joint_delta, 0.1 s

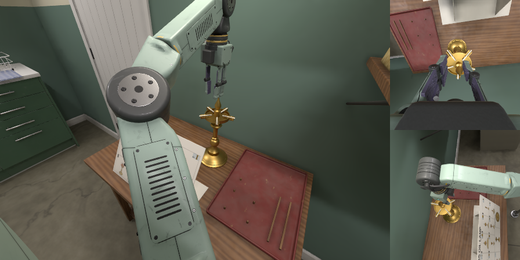R joints -61 123 83 57 64 112 9, 732 253 393, 0 0 -100, 23 97 0, 34. Torso joints 599. Base. Camera 232 44 614, 70 40 -59, 50 -87 0

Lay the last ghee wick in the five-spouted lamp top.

R491501497500500502507536 B500500500
